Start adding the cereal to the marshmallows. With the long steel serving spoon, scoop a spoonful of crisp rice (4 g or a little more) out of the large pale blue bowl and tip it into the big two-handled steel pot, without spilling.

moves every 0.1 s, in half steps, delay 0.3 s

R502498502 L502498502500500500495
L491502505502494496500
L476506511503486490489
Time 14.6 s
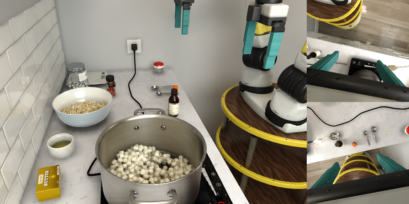C529 R530566526500600500485500599110e610509561 L573562424500600500515500401110e650508465

R502500500 L461510517506480487500
L453512522510474485483
L451516522512472483500
L451518522512472483493
L453522522514470486500
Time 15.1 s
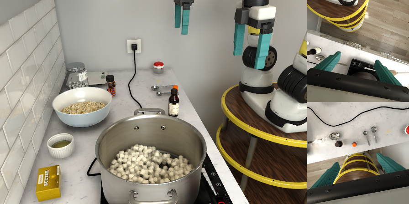C529 R530566526500600500485500599110e610509561 L567564427508600504527502404093e643508462

L457524523516470488494
L461526521518472488500
L463528521518472488494
L463532521517470490500
L465534524517470492494
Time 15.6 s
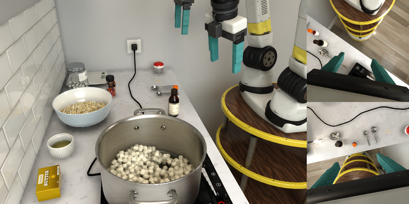C529 R530566526500600500485500599110e610509561 L553570432519596522554508416080e622512454

L467536524519470494500
L468540526521470497493
L470542526521470497500
L472544529519470496494
L472548533520470499500
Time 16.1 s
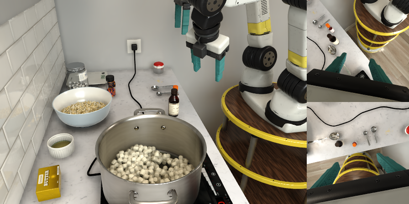C529 R530566526500600500485500599110e610509561 L542580439518588543576516437061e610518449

L474552533520470501494
L473556535520470503500
L473558539520470505494
L473562541518470504500
L472566545517470506493
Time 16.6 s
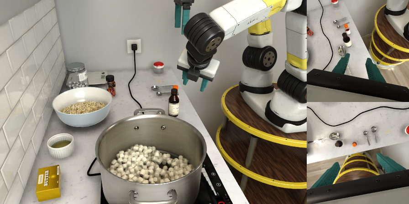C529 R530566526500600500485500599110e610509561 L534594447504577563591523465049e607520446

L470572549517470508500
L469576550517470508494
L472578549515472508500
L474576545513476508500
L477576539509482507500
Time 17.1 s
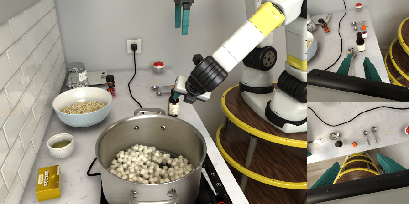C529 R530566526500600500485500599110e610509561 L525613459481565574595531497030e605522443

L480576534507484507500
L487562526505488505500
L492544517502494502500
L497524510500496502500
L499508504500498502500
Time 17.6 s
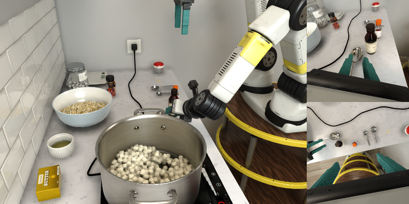C529 R530566526500600500485500599110e610509561 L518634470463555575592535519030e597528438

hold
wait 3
L504496502
hold
hold
L500500502
